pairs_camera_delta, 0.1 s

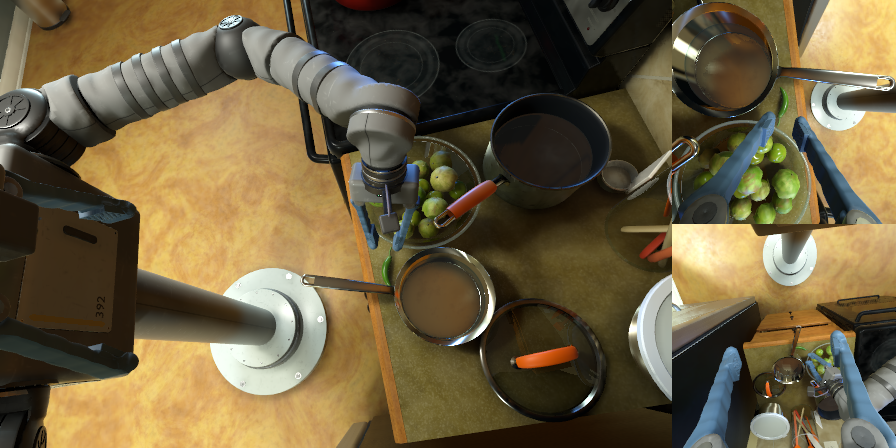R -196 51 325, 17 33 93, -21 -91 36, 124. L 88 27 656, 12 63 77, -98 -6 20, 26. Camera 740, -17 -33 -93

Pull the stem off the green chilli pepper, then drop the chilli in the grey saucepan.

L: position x=+1 y=+12 z=+13 rotation rx=+1.2 ry=+0.3 rz=+0.0
